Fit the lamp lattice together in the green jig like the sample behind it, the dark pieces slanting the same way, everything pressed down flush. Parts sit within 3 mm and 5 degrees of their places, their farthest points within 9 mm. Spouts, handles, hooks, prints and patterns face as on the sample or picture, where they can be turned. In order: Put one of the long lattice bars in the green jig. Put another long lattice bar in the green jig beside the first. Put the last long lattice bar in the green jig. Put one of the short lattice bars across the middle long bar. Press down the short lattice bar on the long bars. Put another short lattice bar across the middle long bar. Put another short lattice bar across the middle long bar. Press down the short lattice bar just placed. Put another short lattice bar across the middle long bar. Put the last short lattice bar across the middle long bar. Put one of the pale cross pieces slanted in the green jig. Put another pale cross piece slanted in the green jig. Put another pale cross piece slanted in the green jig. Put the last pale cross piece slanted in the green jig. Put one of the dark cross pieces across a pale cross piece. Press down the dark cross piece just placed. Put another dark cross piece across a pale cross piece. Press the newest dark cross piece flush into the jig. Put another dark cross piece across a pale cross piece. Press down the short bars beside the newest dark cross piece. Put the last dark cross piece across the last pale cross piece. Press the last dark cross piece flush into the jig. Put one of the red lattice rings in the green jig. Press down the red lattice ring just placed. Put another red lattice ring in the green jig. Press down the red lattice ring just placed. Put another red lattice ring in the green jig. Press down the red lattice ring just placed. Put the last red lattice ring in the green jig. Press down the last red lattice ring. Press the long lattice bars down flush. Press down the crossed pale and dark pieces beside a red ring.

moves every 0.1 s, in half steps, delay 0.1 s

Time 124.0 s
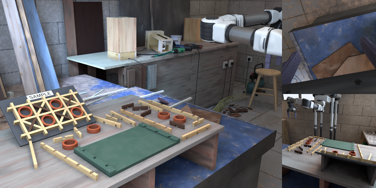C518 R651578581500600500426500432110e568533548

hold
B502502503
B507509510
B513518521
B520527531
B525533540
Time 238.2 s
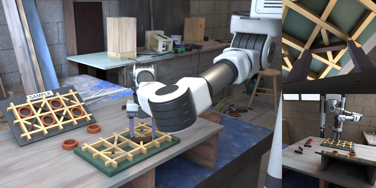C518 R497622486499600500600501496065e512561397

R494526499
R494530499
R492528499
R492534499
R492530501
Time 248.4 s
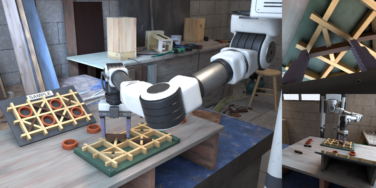C518 R473622487500600500600500495076e507562403

hold
R500502500
R500506500500498500500
R500510500
R500512500
R500514500
R500514500
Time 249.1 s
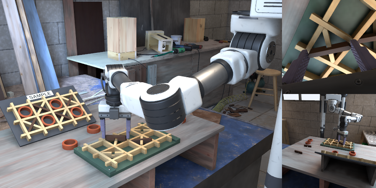C518 R473624487500600500600500496076e507562403

R500516500
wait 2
R500508500
R500500500
R500494500
R500488500
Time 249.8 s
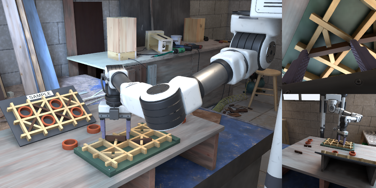C518 R473624487500600500600500496076e507562403

hold
hold
hold
R500502500
R500504500
R500508500
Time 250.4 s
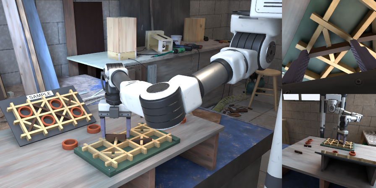C518 R473623487500600500600500496076e507562403

R500512500
R500514500
R500514500
R500516500e504514501
hold
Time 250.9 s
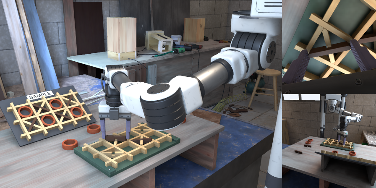C518 R473624487500600501600500496076e507563403

hold
hold
R500508500
R500500500
R500494500
R500488500
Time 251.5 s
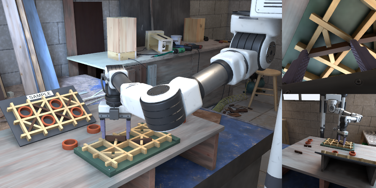C518 R473624487500600500600500496076e507563403

R500488500
hold
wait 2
R500502500
R500506500500502500500
R500510500
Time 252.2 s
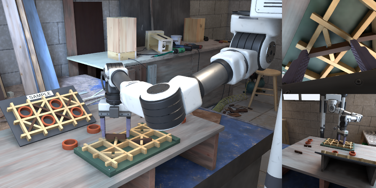C518 R473622487500600500600500496076e507562403

R500512500
R500514500
R500516500
hold
R500516500
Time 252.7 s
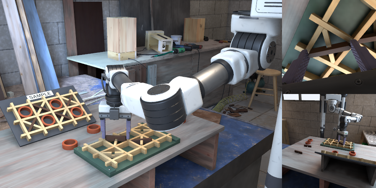C518 R473624487499600501600501495076e507563403

hold
hold
R500496500
R506474501
R532458501
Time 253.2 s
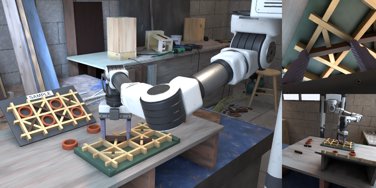C518 R473624487500600500600500495076e507563403

R565458497e515494478
R592476495
R602492495
R598502496
R581506498500498498500
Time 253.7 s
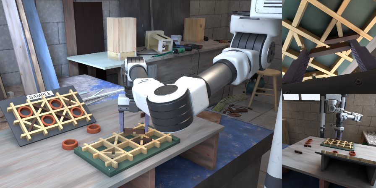C518 R492617487499600501600501495076e511561398

R553514498
R527518498
R510522499e508518499
R502522500
R500524500
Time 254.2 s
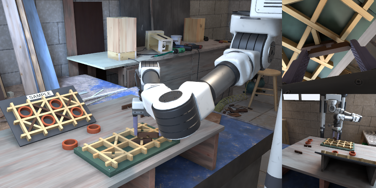C518 R502621486500600501600500496076e514565396

R498524500
R500520500
R500518502
R500522502
R500524502
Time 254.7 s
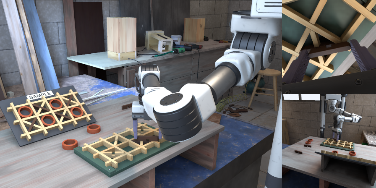C518 R502623486500600501600500496076e514566396

hold
hold
R500498502
R494474501
R459464502
R423470503e480482513
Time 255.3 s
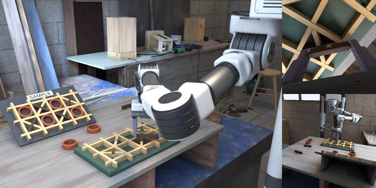C518 R499620486500600501600501496076e513563396

R400488504e476488523
R396498505e476492523
R409506503
R427514503
R455520502
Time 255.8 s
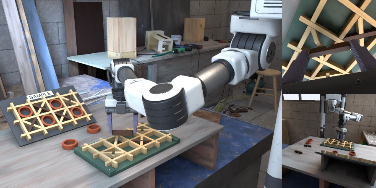C518 R476619487500600501600500496076e507561402

R480522501
R494514499
hold
hold
R500504500
R500506500
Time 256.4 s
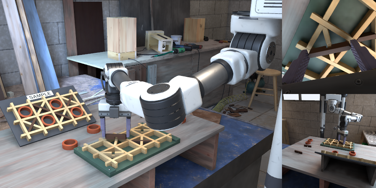C518 R473622487500600501600500496076e507562403

R500508500
R502510500
R500514500
R500516500
R500514500
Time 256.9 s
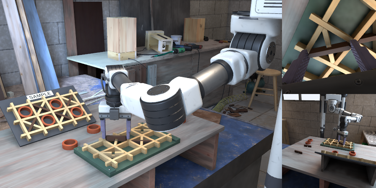C518 R473624487500600501600500496076e507563403

hold
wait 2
R500504500500500500510
R500504500500500500509
hold
hold
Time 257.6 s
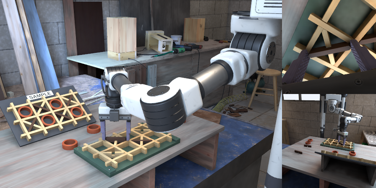C518 R473626487500600500600500496085e507563403

hold
hold
R500492500
R500480500
R500476500500500500480
R500484500
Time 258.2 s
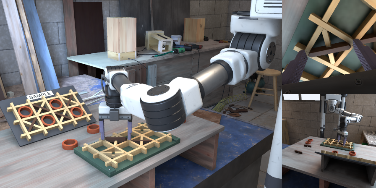C518 R473624487500600501600500496085e507563403

hold
R500500500
hold
hold
R500508500
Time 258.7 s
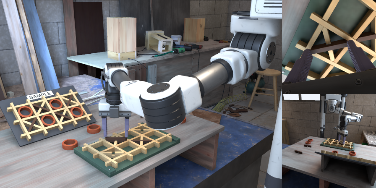C518 R473622487500600501600500496065e507562403

R500520500
R500528500
R500528500
R500528500e506520503
R500526500
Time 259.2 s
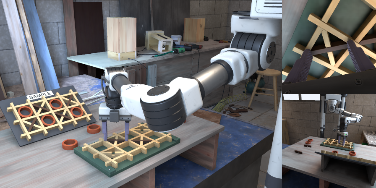C518 R473626487500600500600500496065e507563403

R500528500
R500528500498500500500
hold
hold
R500502500
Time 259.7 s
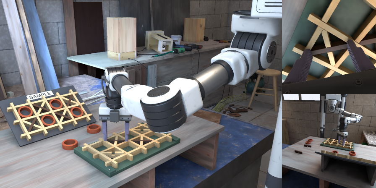C518 R473626487499600500600501496065e507564403

R501478506
R502462541502492500500
R507460580502482500526
R508476608500478500500
R510492615500476500500e449510600
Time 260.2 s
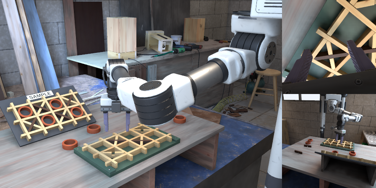C518 R474620500500600500600500506065e500562413

R509498617500476500500e454512604
R509498617500476500500e462514606
R509500617500476500500
R509500617502476500500
R509500617502476502500
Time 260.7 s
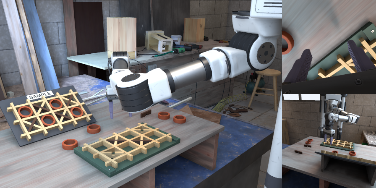C518 R476619527500600499597500525074e491564435

R509500617502476502500
R509500619500476500500
R507500616500476500500
R507498616502476500500
R509500617502476502500
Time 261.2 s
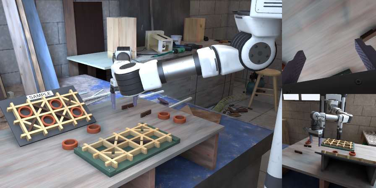C518 R479620557500600499589500545091e488563464

R509502617502476502500
R508508614502476500500
R506518600502478500500
R504528581502484500500
R501534549502490502500
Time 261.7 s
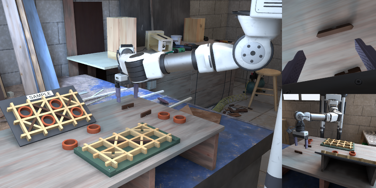C518 R481623586500600499578500563091e497560497

R499530520
R497520504
hold
R498500500500500500500
hold
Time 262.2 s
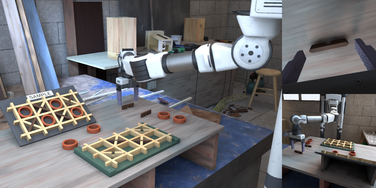C518 R481627589500600500577500564091e499562500

hold
R498512500
R498522498
R500524498
R500516500
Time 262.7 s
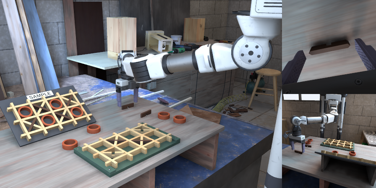C518 R481630588500600500577500564091e499563500

R500508500
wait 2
R500500500500500500460
R500500500500500500460
R500500500500500500460
hold
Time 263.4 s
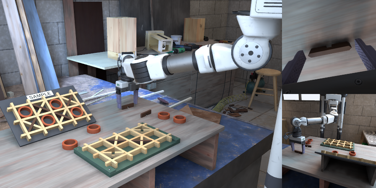C518 R481631588500600500577500564090e500563500

R500500500500500500460
R500500500500500500490
R500500500500500500490
R500500500500500500490
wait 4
R500478500e498498498
R503454494500498500500
R507440467500490500500
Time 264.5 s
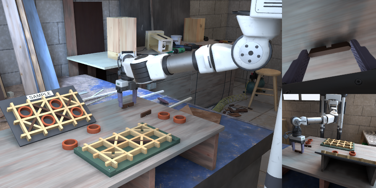C518 R481629588500600500576500564076e500563500

R514444431500480500500
R518460402500472498500
R522480388498468498500
R523496382498464498500
R524500380498464498500
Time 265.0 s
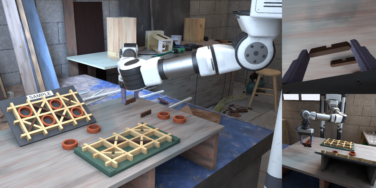C518 R485618565499600501559500581076e490565475

R524502378498464498500e498538387
R526502378498464500500e504532387
R526502380498464500500e503504385
R524502380498464500500e507492382
R524502378498464498500e519498384
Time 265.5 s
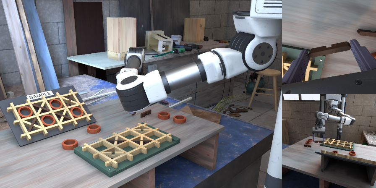C518 R491618538499600501534500594076e490570451

R525506382498464498500e523488384
R524510392498466498500e526484395
R520514408498472498500e531496410
R513518437498482498500
R507520467498490500500
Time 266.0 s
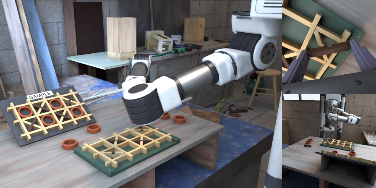C518 R497620511500600500506500600076e498569421

R504514488
R501506496500498500500
hold
hold
R500502500
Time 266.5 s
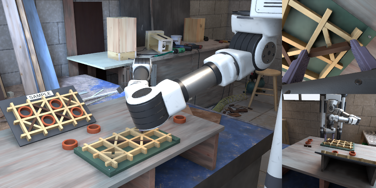C518 R497622509500600500504500600076e499569419

R500506500
R498508500
R498510500
R500514500
R502518500
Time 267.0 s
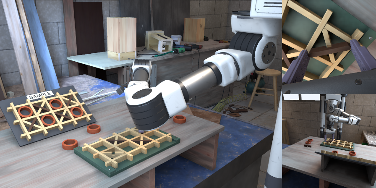C518 R497624509500600500504500600076e499570419

hold
hold
R500502500
hold
R500502500500500500510
R500500500500500500509
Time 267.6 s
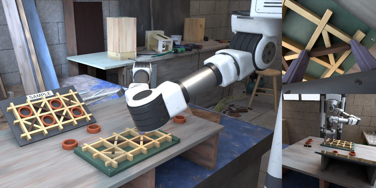C518 R497626509500600500504500600076e500571419

hold
hold
hold
R500488500
R502478500500500500480
R502482500
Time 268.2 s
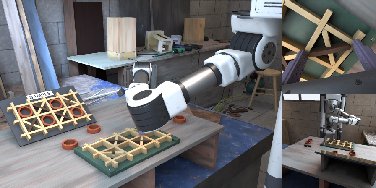C518 R497625509500600500504500600085e500571419

hold
hold
hold
R501512506
R501522506
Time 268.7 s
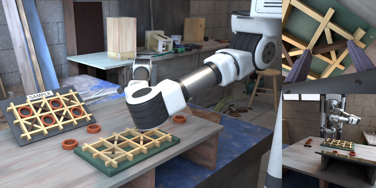C518 R497623509500600499503501600066e499569419

R501528508
R501526508
R501528508
R501528508
hold
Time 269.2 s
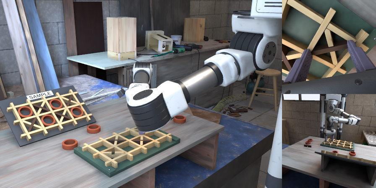C518 R497626508499600500504500600066e500571418

hold
R501516510500500498511
R501508510
R501504510
hold
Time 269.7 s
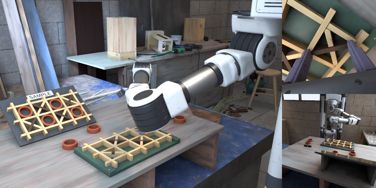C518 R497626508500600499504501600066e500570418

hold
hold
hold
hold
R500496500
R500490500500500500486
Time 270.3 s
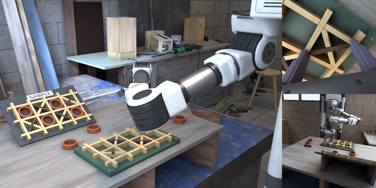C518 R497626509500600500504500600077e500571419

R500490498
hold
hold
hold
hold
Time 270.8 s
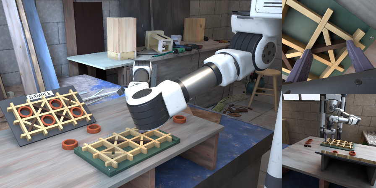C518 R497625509500600500504500600063e499570419

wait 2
R500508500
R500516500
R500520500
R500518502
R500524502
R500528500
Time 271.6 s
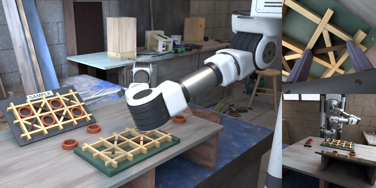C518 R497626509500600500504500600063e500570419

hold
hold
R500502502e502508498
R501478508500504498500
R504464543500516500500
R508460580500528500528
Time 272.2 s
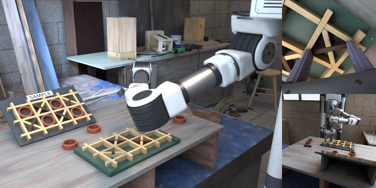C518 R497624510500600500505500600063e498569422

R512476609500536500500
R511490617500540500500
R513498617502542500500
R511500617502542500500
R511504617502540500500
